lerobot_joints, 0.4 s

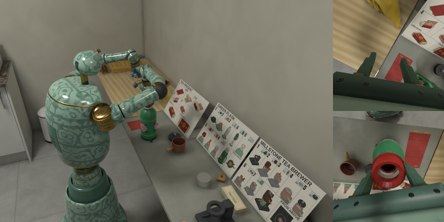R joints 116 14 -97 90 -106 105 -143, 476 -17 1046, 0 0 -100, -8 100 0, 69. L joints 107 45 -84 89 -134 105 14, 613 272 1073, 37 2 -93, 6 -100 0, 58. Torso joints 294. Base. Camera -369 -1338 1908, 52 68 -51, 80 -60 1
{"right_j1.pos": 116.2, "right_j2.pos": 13.6, "right_j3.pos": -97.3, "right_j4.pos": 90.1, "right_j5.pos": -106.5, "right_j6.pos": 105.4, "right_j7.pos": -142.8, "right_grip.pos": 63, "left_j1.pos": 106.7, "left_j2.pos": 45.4, "left_j3.pos": -84.3, "left_j4.pos": 89.0, "left_j5.pos": -133.5, "left_j6.pos": 104.7, "left_j7.pos": 13.6, "left_grip.pos": 53, "t1.pos": 294.3, "forward.pos": 0.0, "left.pos": 0.0, "turn_left.pos": 0.0}

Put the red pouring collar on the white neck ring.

{"right_j1.pos": 116.0, "right_j2.pos": 13.8, "right_j3.pos": -97.4, "right_j4.pos": 90.6, "right_j5.pos": -106.7, "right_j6.pos": 105.1, "right_j7.pos": -142.3, "right_grip.pos": 54, "left_j1.pos": 106.7, "left_j2.pos": 45.4, "left_j3.pos": -84.3, "left_j4.pos": 89.0, "left_j5.pos": -133.5, "left_j6.pos": 104.6, "left_j7.pos": 13.6, "left_grip.pos": 53, "t1.pos": 294.4, "forward.pos": 0.0, "left.pos": 0.0, "turn_left.pos": 0.0}
